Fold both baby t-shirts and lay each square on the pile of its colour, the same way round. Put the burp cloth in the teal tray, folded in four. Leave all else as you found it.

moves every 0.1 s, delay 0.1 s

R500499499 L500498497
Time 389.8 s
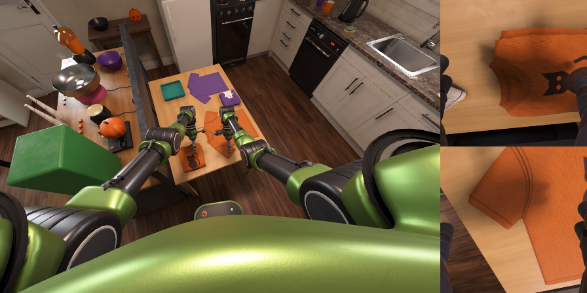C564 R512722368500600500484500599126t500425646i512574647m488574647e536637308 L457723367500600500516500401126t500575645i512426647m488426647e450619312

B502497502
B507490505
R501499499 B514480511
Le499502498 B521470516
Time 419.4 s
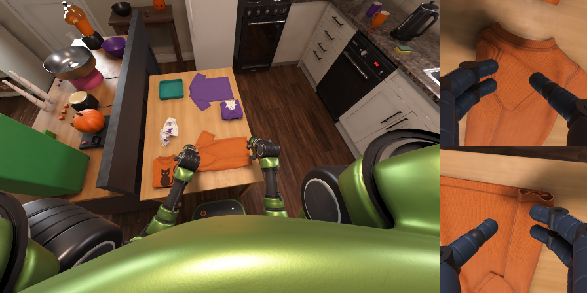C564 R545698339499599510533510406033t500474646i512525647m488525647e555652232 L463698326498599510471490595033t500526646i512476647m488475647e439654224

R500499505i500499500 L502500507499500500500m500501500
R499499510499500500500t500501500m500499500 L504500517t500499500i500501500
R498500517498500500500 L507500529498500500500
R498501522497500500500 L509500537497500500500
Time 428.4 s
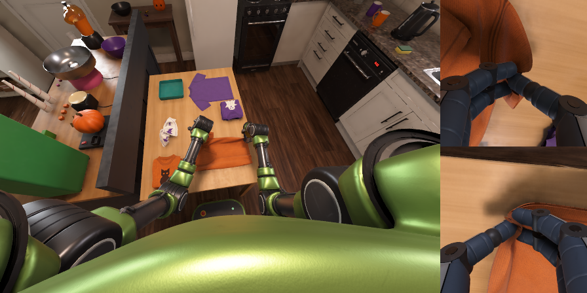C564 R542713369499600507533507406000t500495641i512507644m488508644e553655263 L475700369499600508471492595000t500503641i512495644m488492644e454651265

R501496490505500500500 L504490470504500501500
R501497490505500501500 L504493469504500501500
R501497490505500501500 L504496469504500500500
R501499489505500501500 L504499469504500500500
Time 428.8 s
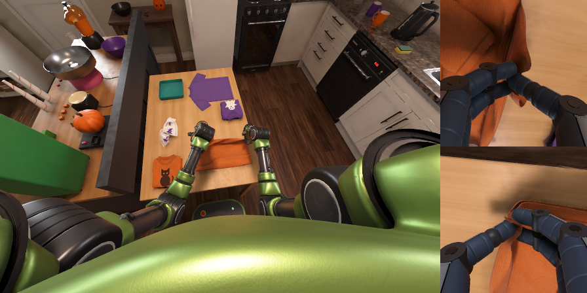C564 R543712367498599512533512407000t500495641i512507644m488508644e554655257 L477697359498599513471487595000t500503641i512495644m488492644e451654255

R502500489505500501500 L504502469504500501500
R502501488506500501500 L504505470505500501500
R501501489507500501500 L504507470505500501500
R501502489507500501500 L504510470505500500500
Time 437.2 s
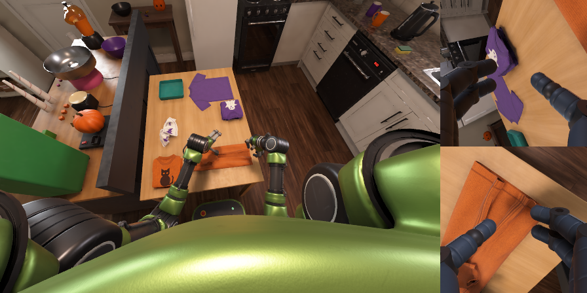C564 R547693340498599512571510431036t500473646i512526647m488526646e552653236 L493686357543554572460583461035t500527646i512474646m488474646e447655244

R496497497500496499500 L487497510495481489500
R497498497 L491498506496487492500
R499499498500498500500 L495499503
hold
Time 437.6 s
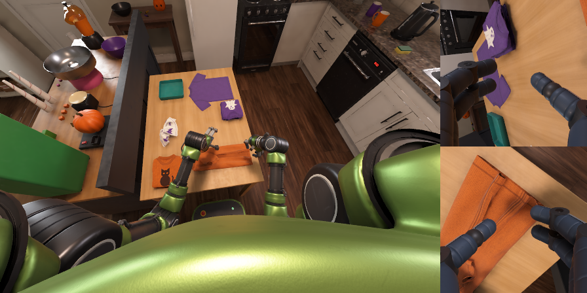C564 R546693339498599512574510433036t500473646i512526647m488526646e552653236 L489685360535554577476584452035t500527646i512474646m488474646e447655245

hold
R500499499
L499500499500499500500
R498498498500499500500 L495500502498493496500
R496498497500497500500 L490500505495487493500
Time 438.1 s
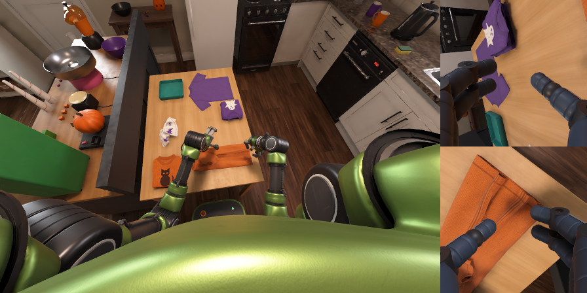C564 R546693339498599512574510434036t500473646i512526647m488526646e552653236 L489685361535554577478584451035t500527646i512474646m488474646e447655246

R494498497499496499500 L487500508493482490500
R492498497499495499500 L485500508493480490500
R491498497500495499500 L485500508493480490500
R490498496500495500500 L484500506493480490500
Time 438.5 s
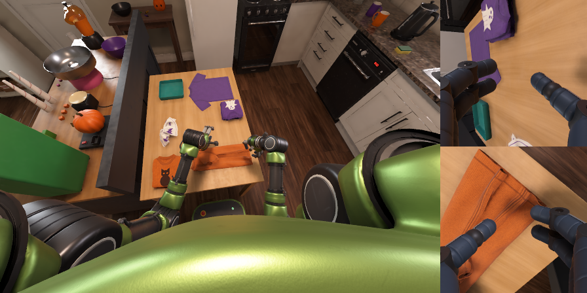C564 R544692338498599511577508437036t500473646i512526647m488526646e553653236 L484686363524557579498581442035t500527646i512474646m488474646e447655248

R489498495500495500500 L484501504493480490500
R487497495500495499500 L484502503493480490500
R485497495500495499500 L484502502492480491500
R483498495499495499500 L485502502491480491500
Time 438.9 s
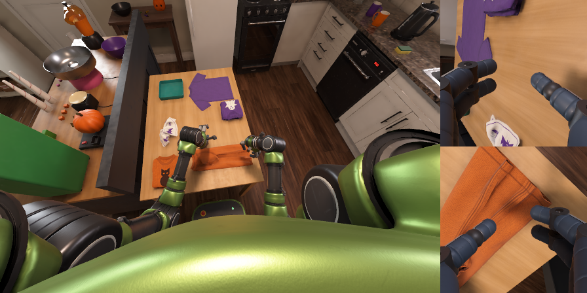C564 R540692337498599511581508442036t500473646i512526647m488526646e554653236 L478686365512561578523575438035t500527646i512474646m488474646e447655250

R481498495499495500500 L485503501491480491500
R479498494499495500500 L485503500491480491500
R477498494500495500500 L485503499491480491500
R475498493500495500500 L486503499491480491500
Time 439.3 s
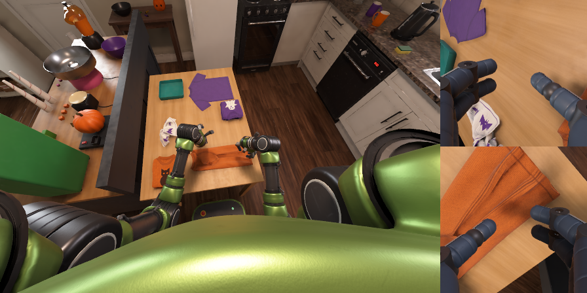C564 R533691335498600510585507447036t500473646i512526647m488526646e556653236 L473688365501569573546564438035t500527646i512474646m488474646e448654253

R472498493500495500500 L486503497491480491500
R470497493500495500500 L487504496490480491500
R467497493500495500500 L488503494490481492500
R466497492499495499500 L488503494489481492500
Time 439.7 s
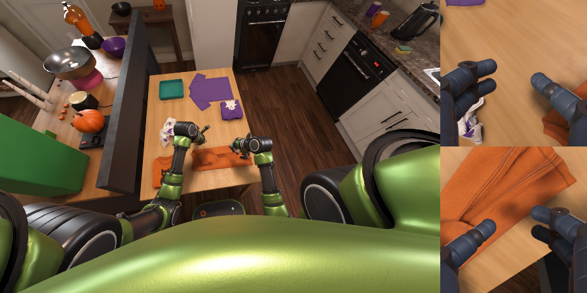C564 R523691333498600510588506452036t500473646i512526647m488526646e559653237 L468689365492577563566551446035t500527646i512474646m488474646e447654256

R465498492499495499500 L489502494489481492500
R464498492499495500500 L490502494489481491500
R462498492500495500500 L490501493489481491500
R460498491500495500500 L491500492489481491500
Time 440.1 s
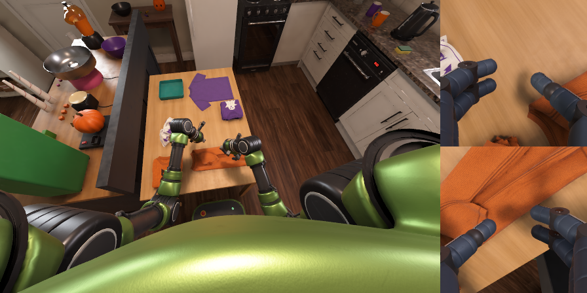C564 R513690331499600509590505457036t500473646i512526647m488526646e560654240 L464691363488585552580539455035t500527646i512474646m488474646e447653258

R457497490500495500500 L492499491488482491500
R456497490499495500500 L493500490488482491500
R455498490499495500500 L494500489487482492500
R455498491499495500500 L494500489487482493500
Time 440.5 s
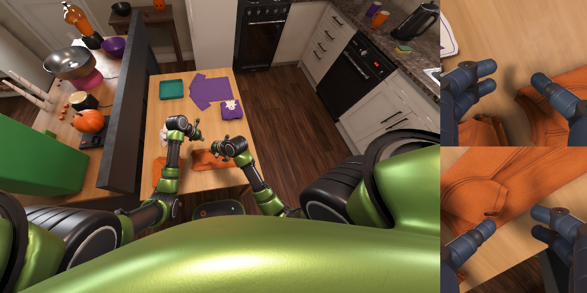C564 R498689328499600508593504462036t500473646i512526647m488526646e560655246 L462691360488592536592524470035t500527646i512474646m488474646e446653260

R456498491500495500500 L495498489487482493500
R458497491500495500500 L496498489486482493500
R459497491500495500500 L497496488486482493500
R460497491499495501500 L498495488486482493500
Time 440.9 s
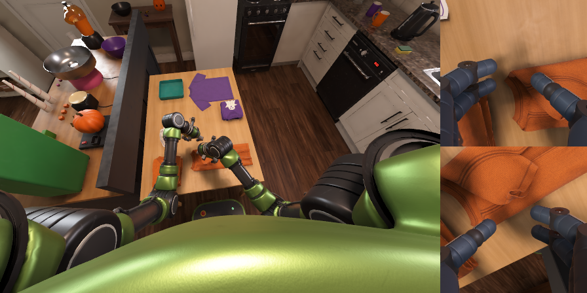C564 R481689325500600508595503469036t500473646i512526647m488526646e555655255 L460691355491598516599511491035t500527646i512474646m488474646e445652263

R463498491499495500500 L498494488487484493500
R466498492499495500500 L498493489487485493500
R472498494500496500500 L499494491489488494500
R479498495500497501500 L500495493492491496500
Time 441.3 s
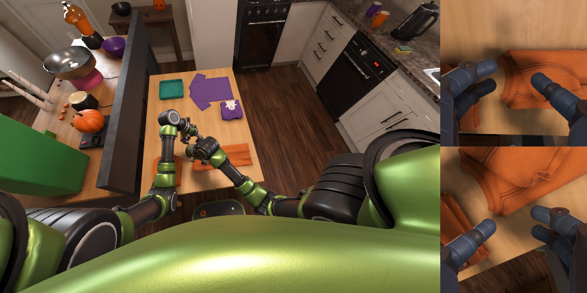C564 R468688322500600507597502475036t500473646i512526647m488526646e549655260 L459689351498600499599502510035t500527646i512474646m488474646e444651266

hold
R496499498 L501498497498498499500
hold
R500499499500500500500
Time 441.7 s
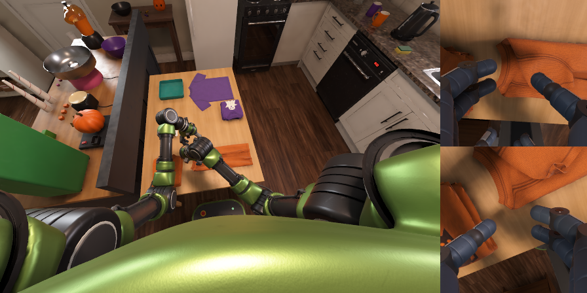C564 R464688321499600507597503476036t500473646i512526647m488526646e547655261 L460688349501600493599500516035t500527646i512474646m488474646e444651266

hold
hold
hold
R501500499
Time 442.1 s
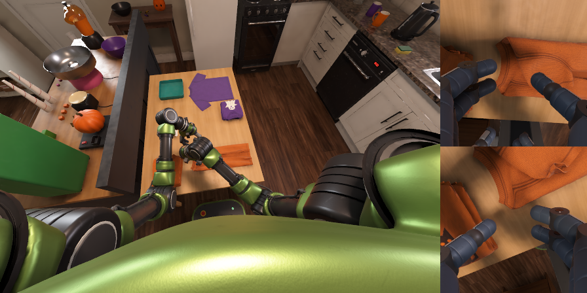C564 R464688321499600507597503476036t500473646i512526647m488526646e547655261 L460688349501600493599500516035t500527646i512474646m488474646e444651266

R502500499
hold
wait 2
R500500499 L500500499
R500504499e499505501 L500504499e500505501
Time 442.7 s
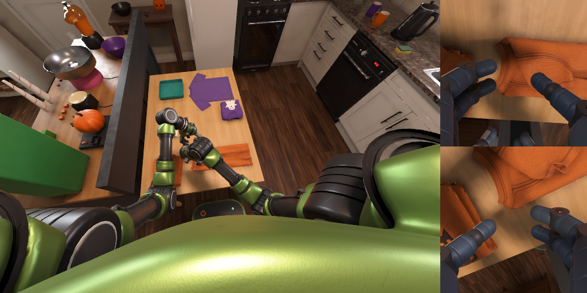C564 R464688321499600507597503476036t500473646i512526647m488526646e547655261 L460688349501600493599500516035t500527646i512474646m488474646e444651266

R500512499e499513501 L500512499e500513501
R500522499e500521501 L500522499e500521501
R501529499e500525500 L501529499e500525500
R501530499e500526500 L501530500e500526500
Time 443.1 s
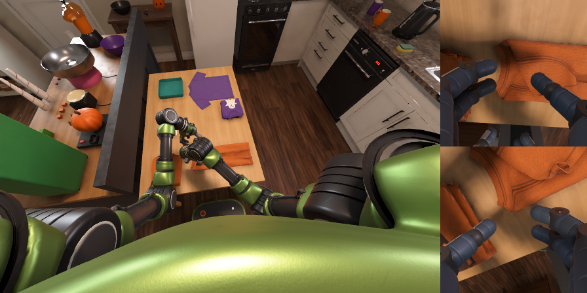C564 R464689321499600507597503476036t500473646i512526647m488526646e548655261 L459689349501600493599500516035t500527646i512474646m488474646e444651266

R501529499e500526500 L501529499e500526500
R500526499e499526501 L500526499e500526501
R500521499e498526501 L500520499e500526502
Re498519502 L500511499e500519502
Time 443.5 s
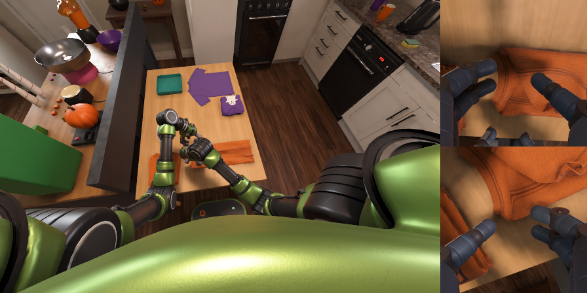C564 R464690321499600507597503476036t500473646i512526647m488526646e548654261 L459690349501600493599500516035t500527646i512474646m488474646e444650266

hold
hold
L501500499
hold
hold
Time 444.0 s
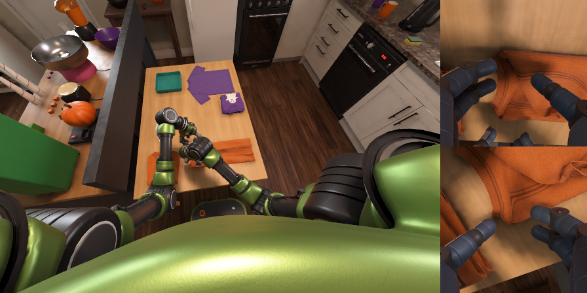C564 R464688321499600507597503476036t500473646i512526647m488526646e547655261 L459688349501600493599500516035t500527646i512474646m488474646e444651266

R501506500 L500505499
R501511500 L501511499
R501518499 L501518498499500500500
R501523499 L502522497
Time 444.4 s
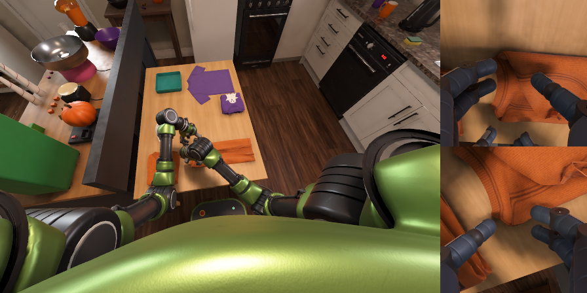C564 R464690321499600507597503476036t500473646i512526647m488526646e548655261 L460690349501600493599500516035t500527646i512474646m488474646e444651266

R501525499 L501524497
R501524499 L501523497
R501518499 L501518498500500500500
R501512499 L501512499
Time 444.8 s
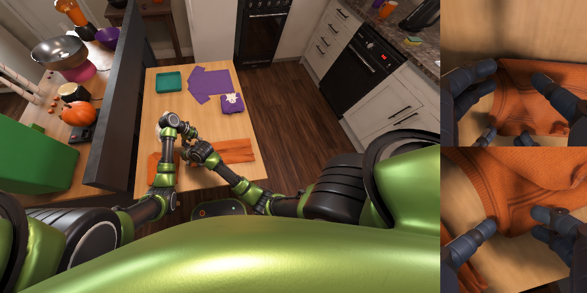C564 R464698321499600507597503476036t500473646i512526647m488526646e549655260 L460698349501600492599500516035t500527646i512474646m488474646e444652265

R500507499 L501507499
R501504499 L501504499
R500502499
hold
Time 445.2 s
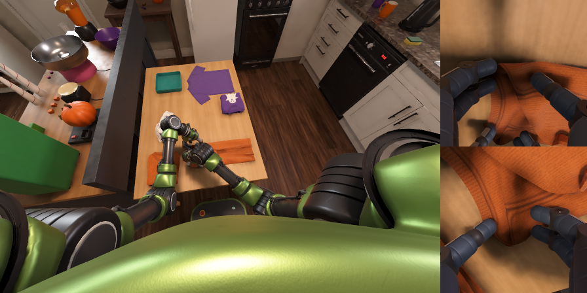C564 R464701321499600507597503476036t500473646i512526646m488526646e549655260 L460701349502600492599500516035t500527645i512474646m488474646e444652264

L500501499
Rm500500501
hold
Ri500501500m500500501
Rt500501500
Rt500506498i500496499m500496499 Lt500495499i500504499m500504499
Rt500511497i500492498m500492498 Lt500490497i500508498m500508498
Rt500514495i500489497m500489497 Lt500486496i500510498m500510498
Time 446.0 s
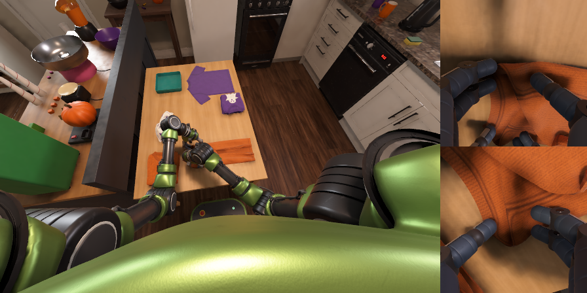C564 R464701321499600507597502476032t500476645i512525646m488525646e549655260 L460701349502600492599499516032t500525645i512476646m488476646e444652264

Rt500513496i500489497m500489497 Lt500486495i500511497m500511497
Rt500510497i500491498m500491498 L500500499t500490497i500509498m500509498
Rt500505500i500495500 Lt500495499i500506499
Rt500501501m500497501 Lt500499501i500503500m500502500
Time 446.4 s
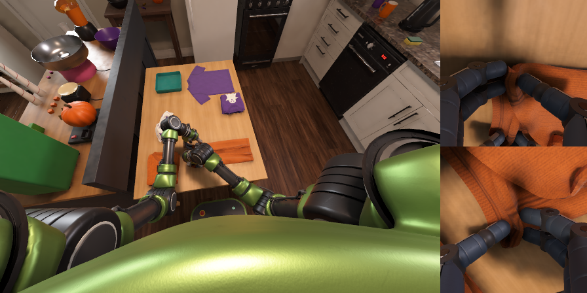C564 R464701321499600507597502476007t500489641i512514643m488514643e549655260 L460702348502600492599500516008t500512641i512486644m488486643e444652264

Rt500499502i500499501m500499501 Lm500500501
Rt500498501i500500501m500500501 Lt500500501i500501500
Rt500500501i500499501 Lt500498501i500502500m500501501
Lt500495499i500505499m500504499
Rt500502500i500498500m500498500 Lt500492497i500508498m500507498
Rt500508497i500493498m500494498 Lt500488495i500511497m500510497
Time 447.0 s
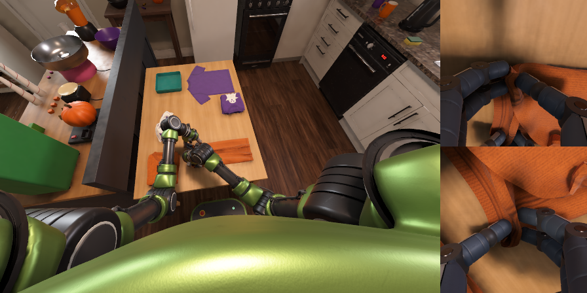C564 R464701321499600507597503476005t500489643i512512645m488512644e549655260 L460702348502600492599500516004t500510642i512488644m488489644e444652264

Rt500511496i500491497m500491498 Lt500487494i500512496m500510496
Rt500513494i500489496m500489496 Lt500488494i500512495m500510496
Rt500514493i500488495m500487495 Lt500486493i500513495m500512496
R501500499t500514493i500487495 Lt500484492i500514494m500513495
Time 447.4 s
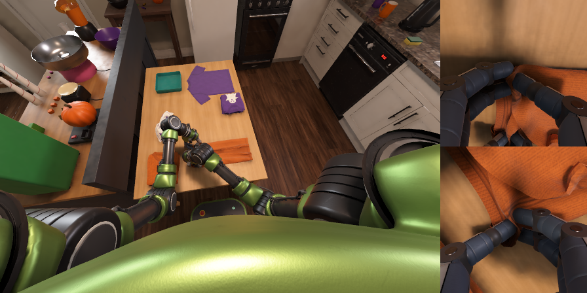C564 R464701321499600507597503476000t500494641i512507644m488508644e549655260 L460702348502600492599500516000t500506641i512492644m488494644e444652264

Rt500517491i500486494m500485494 Lt500483491i500516493m500514494
Rt500519489i500484492m500483492 Lt500481489i500517492m500515492
Ri500483492 Lt500481489i500518492
Rt500520488m500483491 Lm500516492
hold
Rm500482491
hold
hold
hold
hold
hold
L501500499
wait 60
R502493500 L502494500
R505486500 L504487500
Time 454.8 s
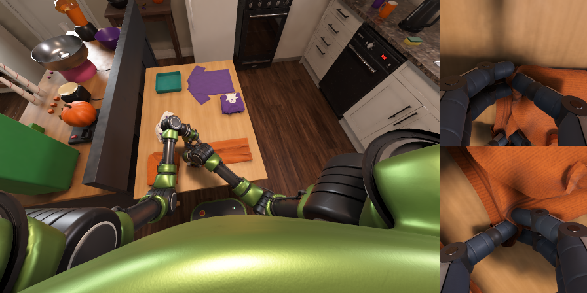C564 R465701321499600507597503476000t500495641i512506644m488507644e550655260 L460701348502600492599500516000t500506641i512492644m488494644e444652264

R509478501 L508478501
R514473501 L511472501
R517470502 L515469501
R519469502 L517469502
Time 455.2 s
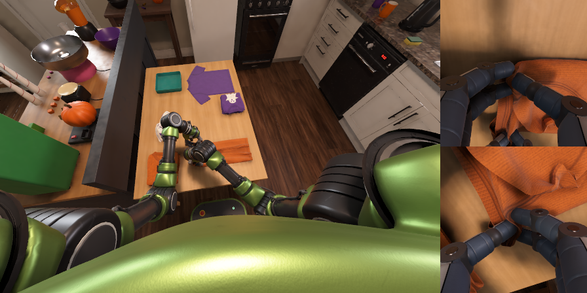C564 R468694322499600507597503476000t500495641i512506644m488507644e550655259 L463694349501600492599500516000t500506641i512492644m488494644e445652265

R520471502 L519470502
R521472502 L521471503
R522473502 L523473503
R524474503 L525474503
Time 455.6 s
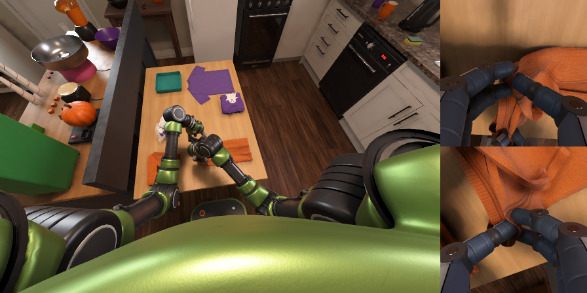C564 R475684323499600507597503476000t500495641i512506644m488507644e552655258 L470684350501600492599500516000t500506641i512492644m488494644e446651268

R526476503 L526476502
R527478503 L528477503
R528479503500500500500 L528479503499500500500
R529480503 L530481504499500501500
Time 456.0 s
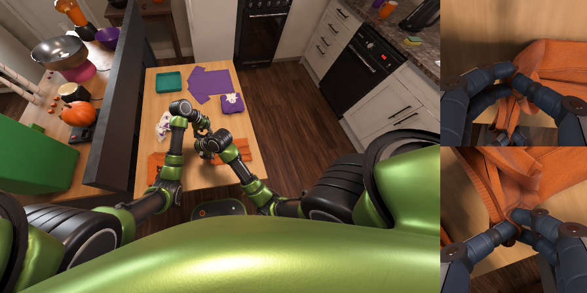C564 R485675324498600507597503476000t500495641i512506644m488507644e554655256 L480675351501600491599500516000t500506641i512492644m488494644e450649273

R531482504500500501500 L531482504
R531484504499500502500 L532484504500500502500
R532486504499500503500 L533486504500500502500
R533489504500500503500 L533489504500500503500
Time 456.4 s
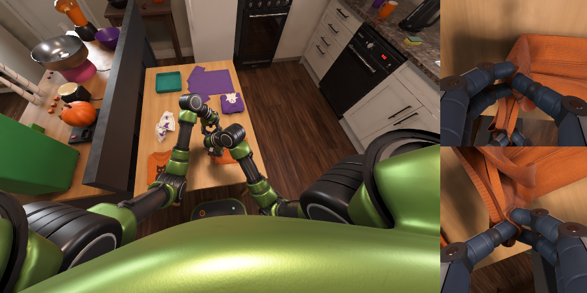C564 R494669326496600506597505476000t500495641i512506644m488507644e555655255 L489670353499600491599502516000t500506641i512492644m488494644e453647277

R535495504500500503500 L534494504500500503500
R535500504500500503500 L534499504500500503500
R534505504499500503500 L534504503500500503500
R533509504499500503500 L533509504500500503500
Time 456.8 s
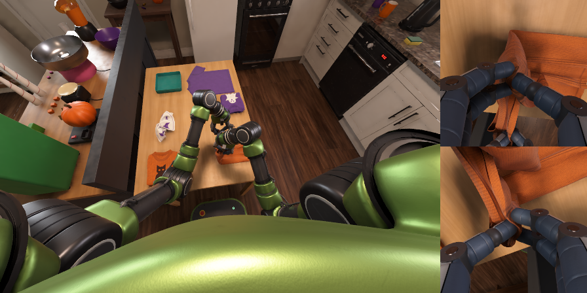C564 R507668328491599506597510476000t500495641i512506644m488507644e556655249 L502668355495599490599507516000t500506641i512492644m488494644e461643282

R532513504499500503500 L532513503500500503500
R531516504500500503500 L531515504500500503500
R530517504500500503500 L530517504500500503500
R529518504 L529518503500500503500
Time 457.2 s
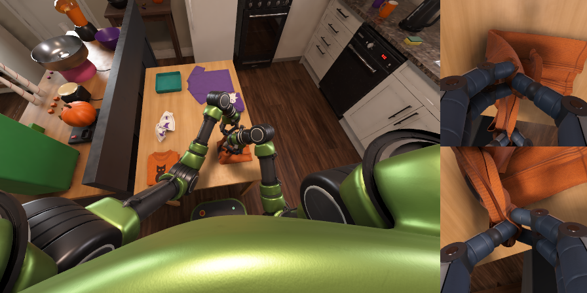C564 R517673330488599505596513476000t500495641i512506644m488507644e556655246 L512673357491599489598510516000t500506641i512492644m488494644e465641284

R528520503500500502500 L528519503500500503500
R526522503500500502500 L527521503500500502500
R525524503499500502500 L525523503500500502500
R524525503499500502500 L524525502500500502500
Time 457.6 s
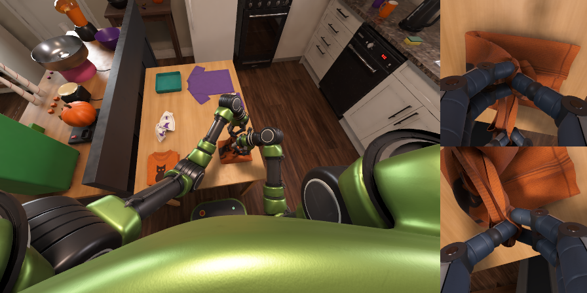C564 R528681331484599504596516476000t500495641i512506644m488507644e554654242 L523681358487598489598515516000t500506641i512492644m488494644e472637287

R523525502500500502500 L523525502500500502500
R522525502500500502500 L522525502500500502500
R521525502500500502500 L521524503500500502500
R520523502500500503500 L519522502500500503500
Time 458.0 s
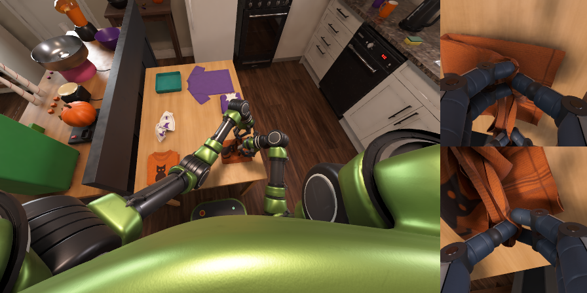C564 R536690333481598504595519476000t500495641i512506644m488507644e552654242 L531690360484598488597518516000t500506641i512492644m488494644e477633290

R516519501 L516518501
R511514501500500502500 L511513501501500502500
R506508500 L506508500
hold
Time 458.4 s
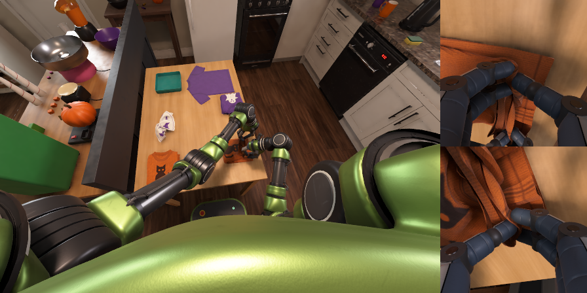C564 R540696333478598504595522476000t500495641i512506644m488507644e551654243 L536696360481597488597521516000t500506641i512492644m488494644e481629293

hold
R499499499
L499499499
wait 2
R499499499
R498499499 L498499499
hold
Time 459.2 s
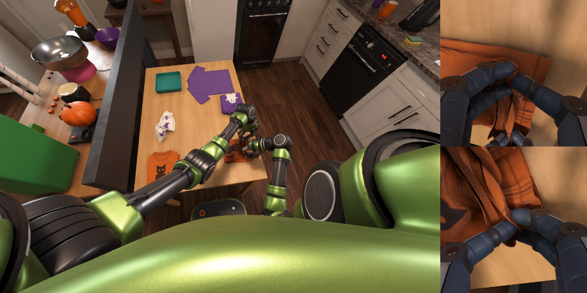C564 R541696333478598504595522476000t500495641i512506644m488507644e551654243 L536696360481597488597521516000t500506641i512492644m488494644e481629293

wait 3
Rt500514493i500489495m500488495 Lt500487493i500512494m500510495
Rt500499500i500501500m500500499 L500499499t500501500i500501499m500499500
R502500498t500489504i500509502m500508502 L501499500t500510504i500493502m500491503
R504501498t500488504i500510502m500509502 L503500500t500513504i500490502m500488503
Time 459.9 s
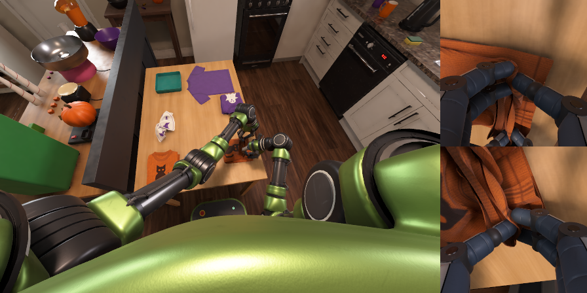C564 R540696333478598504595522476000t500492642i512508645m488509644e551654243 L536696360481597488597521516000t500508642i512491645m488492644e481629293

R507501498t500485503i500512502m500512502 L506501501t500515504i500488502m500486503
R509501499t500493501i500507501m500506501 L509501501t500509502i500492501m500493501
R511501499t500494500i500506500m500506500 L511500502i500495500m500495500
R513501499i500504500m500504500 L512501501t500503500i500497500m500496500
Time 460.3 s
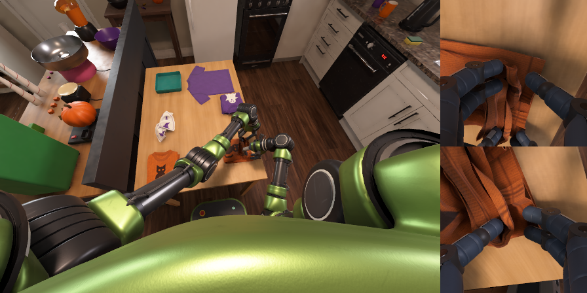C564 R543697333478598504595522476021t500480645i512518647m488518646e550654243 L538697361481597488597521516024t500522646i512480647m488481647e483627294

R514500499t500496500i500504500m500504500 L514500502500500500500i500497500
R515500499t500497500i500504500m500504500 L514500502t500503499i500497500m500496500
R515500499 L515499502
R515500499t500498500i500503500m500503500 L515499502t500502500i500498500m500497500
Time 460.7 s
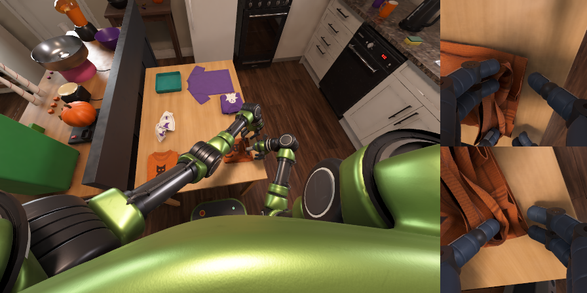C564 R548697333478598504595522476030t500476645i512523646m488523646e550655245 L543697362481597488597521516030t500524645i512477647m488477647e487622297

R514499499 L515499502
R514498499i500501500 L514498502m500499500
R514496500500500498500 L514496501500500498500
R514492501500500496500t500499500i500501500m500501500 L514492501501500496500t500501500i500499500m500499500
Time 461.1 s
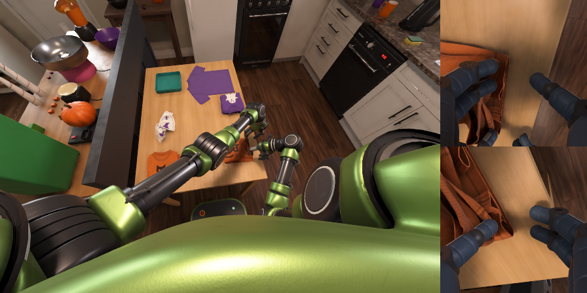C564 R553697333478598504595522476034t500474645i512525647m488525646e550655247 L548697363481597488597521516033t500526646i512475647m488475647e492613301

R510484501501500494500 L510483501501500494500
R505475500501500492500t500498500i500502500m500502500 L505475500501500492500t500502500i500498500m500498500
R501470499501500492500t500498500 L499469499501500492500t500502500i500498500
R498469499501500493500t500498500i500502500m500502500 L497469497501500493500t500502500i500498500m500498500
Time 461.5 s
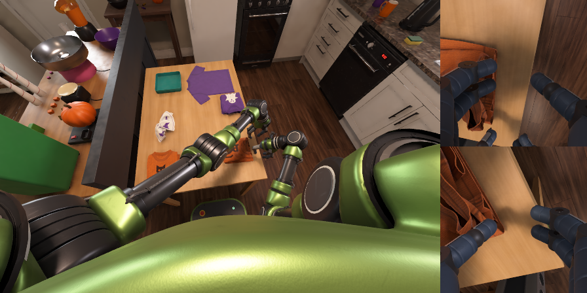C564 R557691334485599504596515476036t500473645i512526647m488526646e550655248 L552691364488599489598514516036t500527646i512474647m488474647e491614300

R498474498501500495500 L496473497501500495500
R498480499501500496500t500499500 L497480498501500496500i500499500
R499488499 L498488499
hold
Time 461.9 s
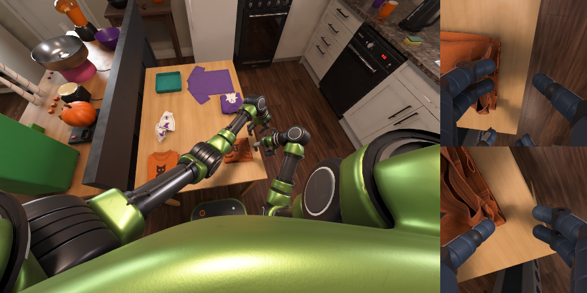C564 R557682334492600506597509476039t500471645i512528647m488528647e551655249 L552682364495599490598507516039t500529646i512472647m488472647e486623296

hold
hold
R489498498500500499500 L489498497500500499500
R478497496500500498500 L478497495500500498500
R463497493500500497500 L463497493500500497500
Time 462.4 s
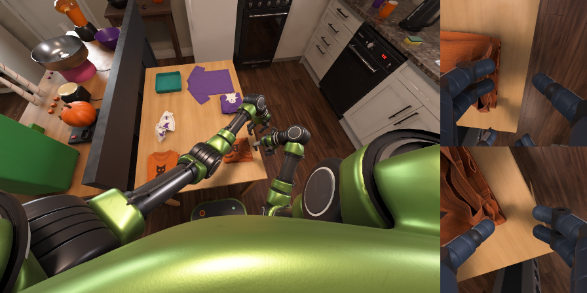C564 R556682334492600506597509476039t500471645i512528647m488528647e551655249 L551682364495599490599507516039t500529646i512472647m488472647e486623296

R454498491501500496500 L454497492501500496500
R448499491501500497500 L448499492
R447500491501500497500t500499500i500501500m500501500 L447501491500501497500t500501500i500499500m500499500
R448503492 L448504490500502498500
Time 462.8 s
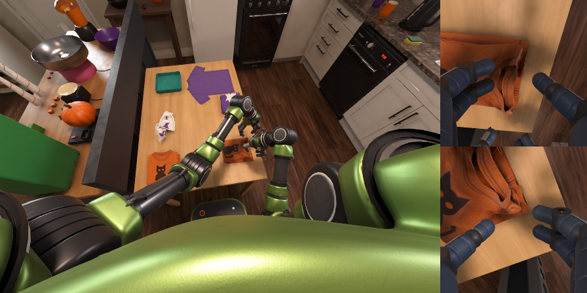C564 R540681331497600506597504477040t500471645i512528647m488528647e553654242 L535681361499600491599502516039t500529646i512472647m488472647e473636288

R449507493t500498500i500502500m500502500 L449508490501503498500t500502500i500498500m500498500
R451511495501499500500t500499500 L452511490501504499500m500499500
R455513495t500499500 L456513490501504500500m500499500
R463512496501499500500 L465512492501504500500
